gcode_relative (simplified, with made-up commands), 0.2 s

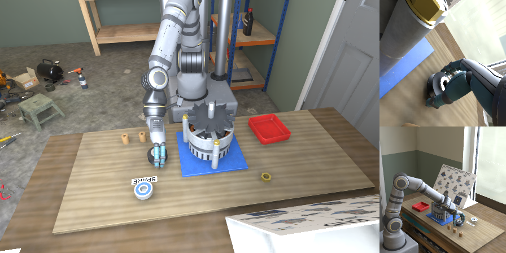R 472 -163 31, 4 -14 -99, 100 0 4, 68, tips 13 -1 105, 20 80 105, 5 80 105. Base. Camera 913 -127 527, -74 10 -67, 14 99 -1

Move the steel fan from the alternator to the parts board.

G91 G1 X-0.5 Y0.5 Z10.3 A0.0 B0.0 C0.0 S68.0
